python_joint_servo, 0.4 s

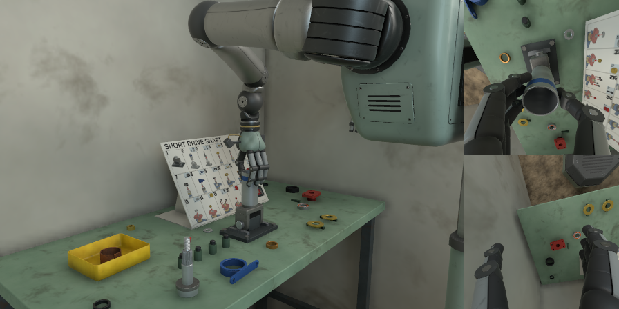R joints -16 120 3 102 -70 26 21, 435 -538 306, 0 0 -100, 0 100 0, 126, tips 0 -75 145, 23 74 147, 0 74 147, -23 74 147. L joints 101 2 -115 82 -67 15 -17, 534 -23 171, -2 0 -100, 99 -12 -2, 46, tips 0 31 145, 23 -25 149, 0 -33 148, -23 -24 148. Torso joints 750. Base. Camera -249 747 423, 74 -66 -16, -66 -75 0
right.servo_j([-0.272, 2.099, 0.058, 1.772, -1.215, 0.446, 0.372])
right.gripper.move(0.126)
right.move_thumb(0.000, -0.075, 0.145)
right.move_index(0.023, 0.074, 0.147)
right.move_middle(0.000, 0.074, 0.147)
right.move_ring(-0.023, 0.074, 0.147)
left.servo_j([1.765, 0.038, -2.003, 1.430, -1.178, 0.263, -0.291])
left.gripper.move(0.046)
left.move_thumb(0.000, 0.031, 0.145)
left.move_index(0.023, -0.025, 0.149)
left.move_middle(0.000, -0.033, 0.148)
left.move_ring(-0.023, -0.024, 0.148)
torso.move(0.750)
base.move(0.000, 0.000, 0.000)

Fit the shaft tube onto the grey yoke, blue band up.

right.servo_j([-0.276, 2.100, 0.060, 1.771, -1.213, 0.446, 0.373])
left.servo_j([1.766, 0.040, -2.002, 1.434, -1.178, 0.265, -0.291])
left.gripper.move(0.126)
left.move_thumb(0.000, 0.075, 0.145)
left.move_index(0.023, -0.101, 0.131)
left.move_middle(0.000, -0.073, 0.147)
left.move_ring(-0.023, -0.095, 0.135)
